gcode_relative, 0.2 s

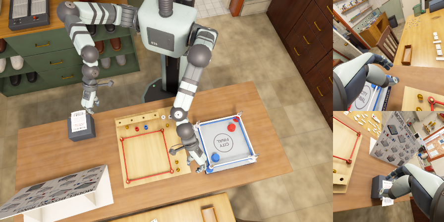R 563 -170 192, 0 0 -100, 100 -1 0, 18, tips 12 18 104, 13 61 105, 5 36 62, -8 34 55. L 650 356 170, 33 -6 -94, -21 -98 -1, 31, tips 12 -18 105, 20 -61 106, 5 -62 105, -8 -34 55. Base. Camera 837 313 1137, -37 -15 -92, -36 93 -1

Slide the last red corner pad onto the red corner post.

T1 G91 G1 X-0.7 Y0.6 Z0.5 A0.0 B0.0 C0.0 S18.8
T2 G91 G1 X-20.5 Y-22.2 Z-7.0 A0.3 B0.9 C-6.1 S31.4
M100 (base) 0.2 -0.3 0.0
